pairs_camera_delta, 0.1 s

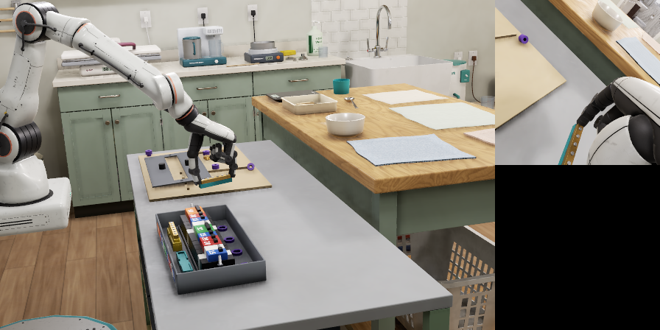R -93 27 1773, 4 96 29, 87 -17 45, 57, tips 22 14 177, 22 122 178, 9 63 90, -14 59 80, -31 59 72. Base. Camera 605, -5 -96 -27

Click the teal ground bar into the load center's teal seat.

position x=-8 y=-7 z=-56 rotation rx=+2.0 ry=+12.4 rz=+4.5 grip=-15 thumb thumb_x=+1 thumb_y=+16 thumb_z=-1 index index_x=+1 index_y=-16 index_z=-1 middle middle_x=+0 middle_y=+1 middle_z=+0 ring ring_x=+0 ring_y=+2 ring_z=-1 little little_x=+1 little_y=+0 little_z=+0 | base forward=+0 left=+0 turn_left=+0.0
